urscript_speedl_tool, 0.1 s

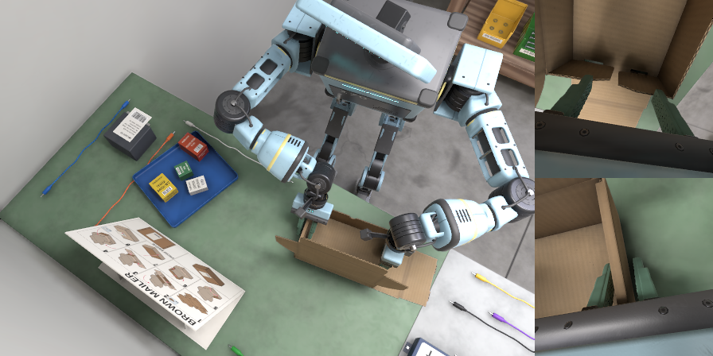R 59 1208 354, -20 85 -49, -93 0 38, 25. L 286 1149 276, 0 100 0, 39 0 92, 81. Base. Camera 1232, -4 91 41, 100 5 0

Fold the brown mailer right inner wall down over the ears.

speedl(in_tool([0.010, 0.020, 0.001, -0.30, 0.00, -0.20]), a=5) # right
rq_move(196) # right
speedl(in_tool([0.000, 0.000, 0.000, 0.00, 0.00, 0.00]), a=5) # left
rq_move(66) # left
set_base([0.000, 0.000, 0.00])
